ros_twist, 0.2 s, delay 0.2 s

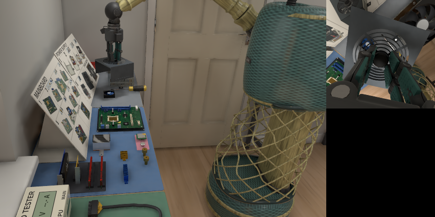R 895 -103 206, -1 0 -100, -81 -59 0, 28. Base. Camera 808 1332 638, -12 -88 -45, -99 10 7

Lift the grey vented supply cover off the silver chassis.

twist: {linear: {x: 0.025, y: 0.148, z: -0.075}, angular: {x: 0.01, y: 0.00, z: -1.04}}
gripper: {position: 0.000}
cmd_vel: {linear: {x: 0.000, y: 0.000}, angular: {z: 0.00}}
